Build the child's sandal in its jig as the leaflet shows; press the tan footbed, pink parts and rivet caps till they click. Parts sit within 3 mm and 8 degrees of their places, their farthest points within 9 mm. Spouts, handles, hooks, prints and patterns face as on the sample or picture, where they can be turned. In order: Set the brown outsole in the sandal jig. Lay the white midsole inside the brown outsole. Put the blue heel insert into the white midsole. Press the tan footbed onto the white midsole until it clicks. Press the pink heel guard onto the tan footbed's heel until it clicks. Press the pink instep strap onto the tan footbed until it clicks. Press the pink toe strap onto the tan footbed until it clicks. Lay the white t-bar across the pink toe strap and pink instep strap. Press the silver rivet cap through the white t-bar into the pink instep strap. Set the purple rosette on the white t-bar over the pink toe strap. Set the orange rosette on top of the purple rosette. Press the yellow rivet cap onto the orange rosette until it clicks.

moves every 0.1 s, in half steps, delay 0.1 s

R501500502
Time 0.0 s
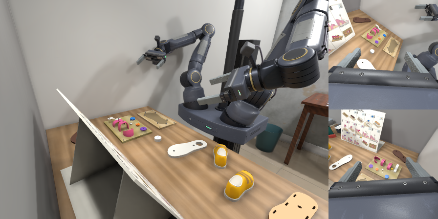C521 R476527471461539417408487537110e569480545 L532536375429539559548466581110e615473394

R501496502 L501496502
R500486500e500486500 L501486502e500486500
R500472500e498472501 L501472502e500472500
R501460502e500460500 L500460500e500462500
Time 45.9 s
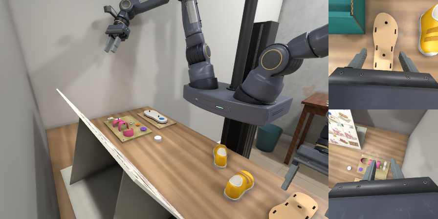C521 R434510448469582452416500554035e522433497 L588593321458587473446500584079e643470339

hold
hold
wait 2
L499500504
hold
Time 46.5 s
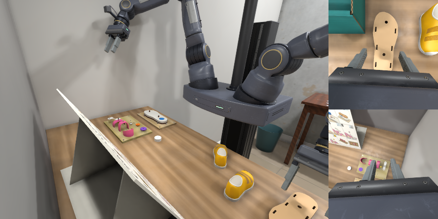C521 R434510448469582452416500554035e522433497 L588593321458587473446500584079e642470339

hold
hold
L503504503
L503514505
L503524505499498502500
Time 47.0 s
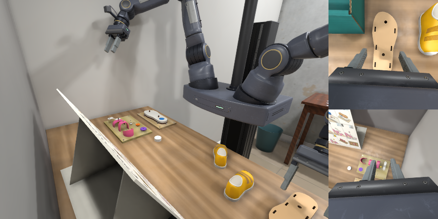C521 R434510448469582452416500554035e522433497 L588594322458587473447500585079e642471338

L503528505
L503522503
L502512501
hold
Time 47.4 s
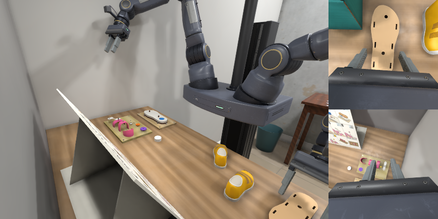C521 R434510448469582452416500554035e522433497 L588599322457586473446500584079e643477335

hold
L501498503498500499460
L499498502498500499460
L499498502500500500460
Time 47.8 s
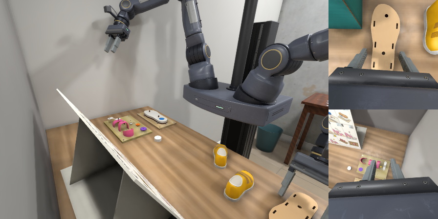C521 R434510448469582452416500554035e522433497 L588600322458586472446500584079e643477335

L502498501500500500460
L502498501500500500460
L500500500500500500490
L499500502500500500490
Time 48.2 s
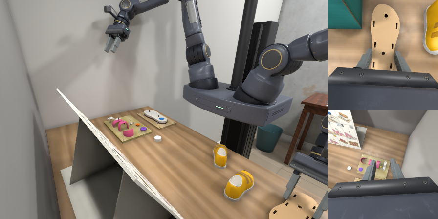C521 R434510448469582452416500554035e522433497 L588600322458586473446500584054e643477335

L501500503500500500490
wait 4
L501490503
L499478502
L494458500500502500500
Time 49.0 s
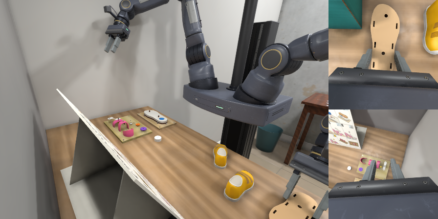C521 R434510448469582452416500554035e522433497 L588598322458586473446500584054e643475336

L484440499500506500500
L463432502499512502500
L440436509499516502500
L422450524500522500500
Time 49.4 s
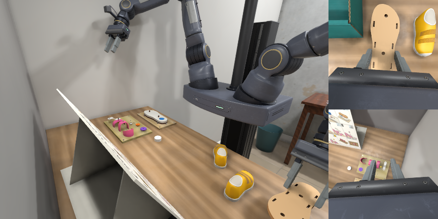C521 R434510448469582452416500554035e522433497 L583586322456586475451500587054e638463342

L411462539500526500500
L411472552500526500500
L415478564499526502500
L419482570499526502500e415482494
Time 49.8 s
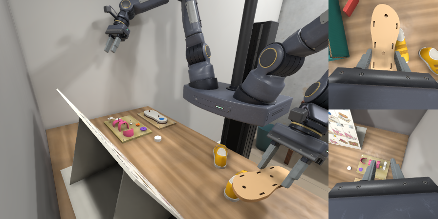C521 R434510448469582452416500554035e522433497 L564579331453587484468500595054e622456341

L420486574500526500500e410482499
L422488575500526500500e413488502
L427490579500526500500e416492505
L427490583500526500500
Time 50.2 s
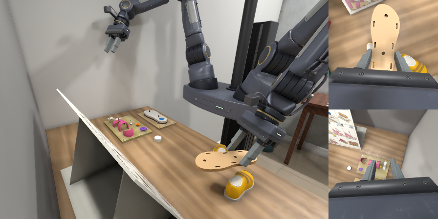C521 R434510448469582452416500554035e522433497 L547576347450586493487500599054e603453341

L429492586500526500500
L429494586499526502500
L430496588499528502500
L434496588500526500500
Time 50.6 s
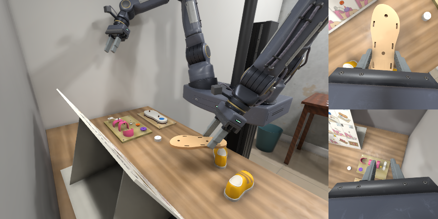C521 R434510448469582452416500554035e522433497 L531575365450586502506501600054e584453346

L436496590502526501500
L438498591502526501500
L440500589499526502500e423502552
L441502592499526502500e423504560
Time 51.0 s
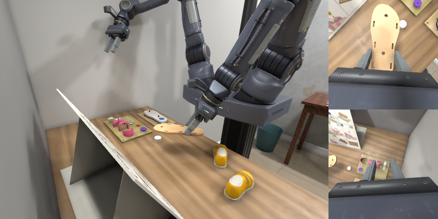C521 R434510448469582452416500554035e522433497 L517575384451587513525500597054e566453356

L444504591500526500500
L445504593500526500500
L446506596499526502500
L450508597502526501500
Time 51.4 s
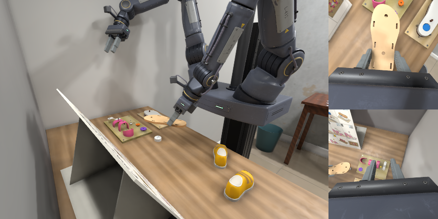C521 R434510448469582452416500554035e522432497 L504576404455587521544501590054e552455370

L455508595502526501500
L459512596499528502500
L464516600499526502500
L470520600502526501500
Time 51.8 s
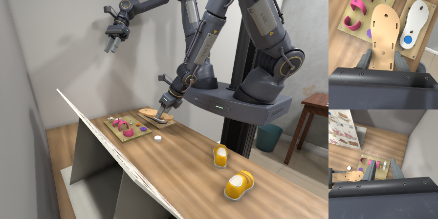C521 R434510448469582452416500554035e522432497 L494579425460587530561501579054e542459384

L479524599502526501500
L494530593500524500500
L508532581500522500500
L514528560500518500500
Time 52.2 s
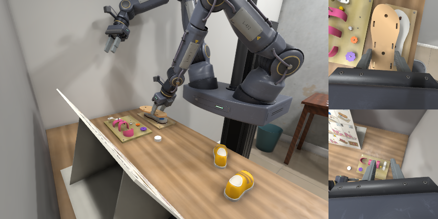C521 R434510448469582451416500554035e522432497 L491585446466587537574501567054e534467396

L513518536502512501500
L509508516
hold
hold
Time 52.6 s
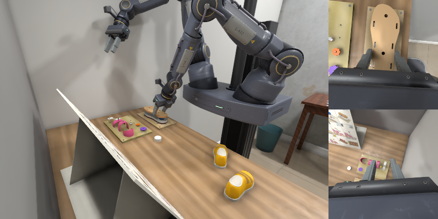C521 R434510448469582451416500554035e522432497 L493589453469586540579500561054e532470398

L503498499
hold
hold
L503498499
L503498497
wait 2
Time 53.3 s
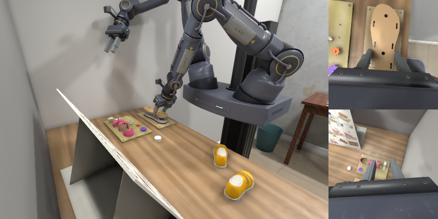C521 R434510448469582451416500554035e522432497 L493589452469586540579500561054e532470397

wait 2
L503500499497500501500
L501504498
L500508500
L500514500
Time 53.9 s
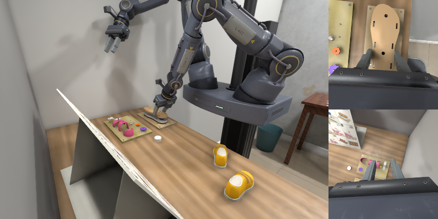C521 R434510448469582451416500554035e522432497 L493590452469587539579501561054e532470399

L501516498
L503514499
L502508501
L503504499
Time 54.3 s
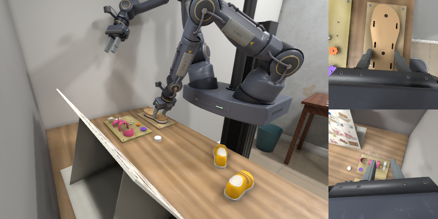C521 R434510448469582451416500554035e522432497 L492593452469586539579501561054e530473397

hold
hold
L504512499498500499500
L506522500497500497500
L508528501
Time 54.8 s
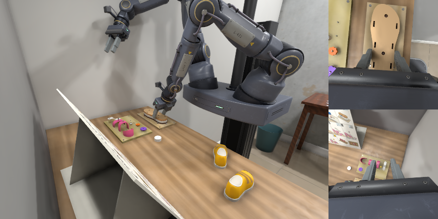C521 R434510448469582451416500554035e522432497 L492593452469586540579500561054e530474397

L509534499495500496500
L511538499
L511542499
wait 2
L506520500496500499500
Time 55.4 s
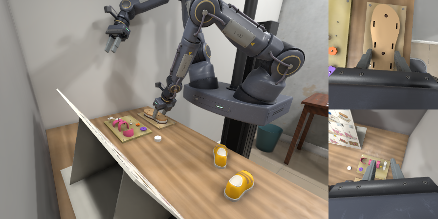C521 R434510448469582452416500554035e522432497 L492593452469586540579500561054e530474397

L504502499497500501500
L502496501
L502494501
L502492501
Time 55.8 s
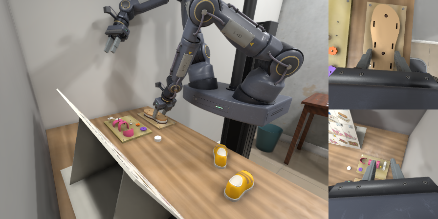C521 R433510448469582451416500554035e522433497 L492593452469587539579501561054e530473398

L502492501
hold
hold
hold
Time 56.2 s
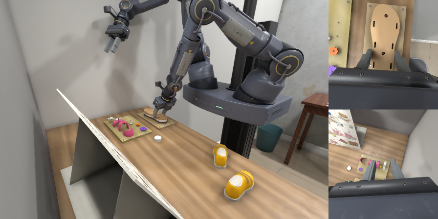C521 R434510448469582451416500554035e522432497 L492592452469587538579501561054e531472399

L503504499
L503508499
hold
L502500501500500500511
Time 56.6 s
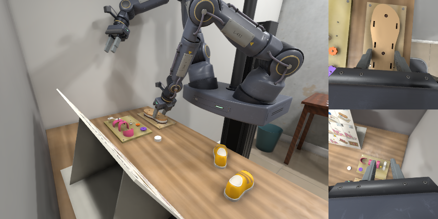C521 R434510448469582451416500554035e522432497 L492593452469587539579501561054e530473397

hold
hold
hold
hold
hold
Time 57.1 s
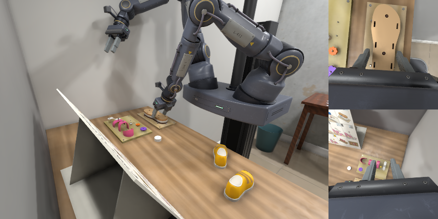C521 R434510448469582451416500554035e522432497 L492593453469587539579501561065e530473398

L503498499
L503490499
L501480496
L492470487
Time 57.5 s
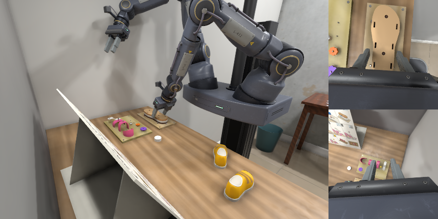C521 R434510448469582451416500554035e522432497 L492591452469587539579501561065e531471398

L481466475
L461474453
L444484435500500500504
L435492423e498518442
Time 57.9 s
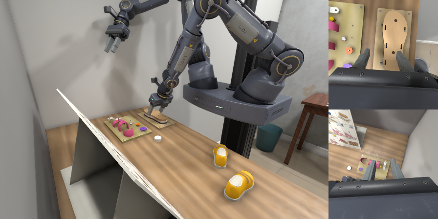C521 R434510448469582451416500554035e522432497 L484586443469587539579501561065e533469391

L432498420e495528439
L432500420
L430500419
L433502422500500500500
